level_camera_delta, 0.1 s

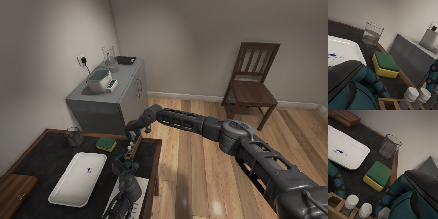R -167 662 498, -7 100 -5, -97 -5 23, 7, tips 15 35 125, 24 57 125, 7 57 126, -10 42 57. L -192 709 410, 19 56 80, 97 0 -23, 26, tips 15 -25 124, 24 -66 125, 7 -67 125, -10 -42 57. Base. Camera 731, 0 67 74, 100 0 0

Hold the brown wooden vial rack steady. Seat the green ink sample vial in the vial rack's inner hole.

R500513499500500500493t500504499i500499499m500499499r500500502 L500500500500500500485t500494499i500502499m500504499r500500500 B500500500
